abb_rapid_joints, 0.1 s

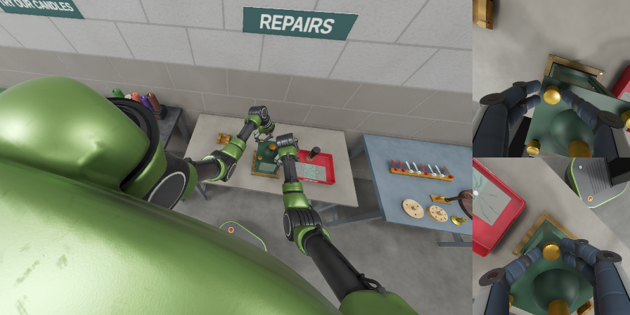R joints -32 26 67 -29 -73 -123, 590 47 202, -9 3 -100, -93 36 9, 26, tips 0 -22 145, 12 21 146, -12 22 147. L joints 4 26 67 31 -75 118, 655 212 203, -5 7 -100, 57 -82 -8, 29, tips 0 24 146, 12 -22 147, -12 -22 146. Torso joints 831. Base. Camera 90 37 1018, 40 26 -88, 54 -84 0
T_ROB_R: MoveAbsJ [-31.8,26.0,67.0,-28.8,-72.6,-123.0], vmax, fine, tool0;
T_ROB_R: g_MoveTo 26.2;
T_ROB_R: Set_thumb [0.0,-21.9,145.2];
T_ROB_R: Set_index [11.5,20.5,146.1];
T_ROB_R: Set_middle [-11.5,22.1,146.7];
T_ROB_L: MoveAbsJ [3.5,26.4,66.6,30.6,-75.2,118.1], vmax, fine, tool0;
T_ROB_L: g_MoveTo 28.6;
T_ROB_L: Set_thumb [0.0,23.6,145.6];
T_ROB_L: Set_index [11.5,-22.3,146.7];
T_ROB_L: Set_middle [-11.5,-21.9,146.5];
Set_torso [830.9];
Set_base [0.0,0.0,0.0];

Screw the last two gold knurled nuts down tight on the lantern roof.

T_ROB_R: MoveAbsJ [-29.2,22.5,71.8,-11.5,-60.1,-160.2], vmax, fine, tool0;
T_ROB_R: g_MoveTo 27.4;
T_ROB_R: Set_thumb [0.0,-22.3,145.4];
T_ROB_R: Set_index [11.5,21.8,146.1];
T_ROB_R: Set_middle [-11.5,21.5,146.8];
T_ROB_L: MoveAbsJ [0.8,22.4,72.5,13.1,-61.3,157.1], vmax, fine, tool0;
T_ROB_L: g_MoveTo 27.8;
T_ROB_L: Set_thumb [0.0,22.5,145.5];
T_ROB_L: Set_index [11.5,-21.9,146.8];
T_ROB_L: Set_middle [-11.5,-21.3,146.4];
Set_base [0.0,0.1,0.0];
